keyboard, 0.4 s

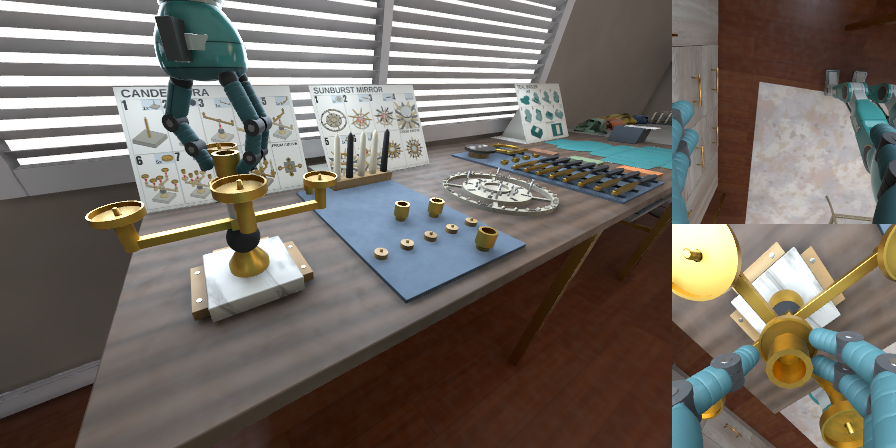R -138 85 310, 0 100 1, 99 0 -13, 37, tips 0 -27 145, 12 27 147, -12 27 147. L -452 -119 -257, 0 100 0, 83 0 56, 126, tips 0 75 145, 12 -74 147, -12 -74 147. Base. Head -34 30. Camera 277, 0 50 87, 100 0 0

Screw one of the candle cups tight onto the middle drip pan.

R> d1 w1 e9 x28 thumb 0 6 0 index 0 -7 -1 middle 0 -6 -1
